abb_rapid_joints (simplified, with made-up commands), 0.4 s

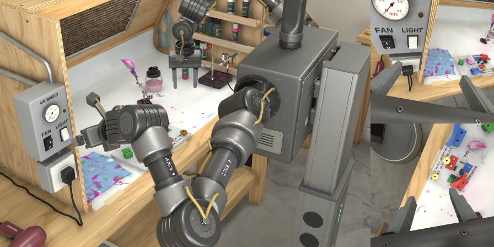R joints 127 9 -116 117 -56 24 -106, 430 -74 239, 0 0 -100, 84 54 0, 58. L joints 138 106 -95 136 -72 14 104, 395 453 340, 73 -38 -57, -46 -89 0, 102. Torso joints 721. Base. Camera -316 1232 1025, 42 -73 -53, -87 -49 -1
T_ROB_R: MoveAbsJ [126.9,9.2,-115.6,117.3,-56.5,24.2,-105.7], v10, fine, tool0;
T_ROB_R: g_MoveTo 58.3;
T_ROB_L: MoveAbsJ [138.0,106.2,-94.9,135.8,-72.0,13.7,103.6], v10, fine, tool0;
T_ROB_L: g_MoveTo 101.6;
Set_torso [720.6];
Set_base [0.0,0.0,0.0];

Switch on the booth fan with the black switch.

T_ROB_R: MoveAbsJ [118.6,5.2,-116.9,104.9,-59.8,21.4,-63.9], v200, fine, tool0;
T_ROB_R: g_MoveTo 29.9;
T_ROB_L: MoveAbsJ [132.4,107.8,-91.4,130.4,-71.5,15.8,96.8], v80, fine, tool0;
T_ROB_L: g_MoveTo 45.0;
Set_base [-0.1,0.0,0.0];
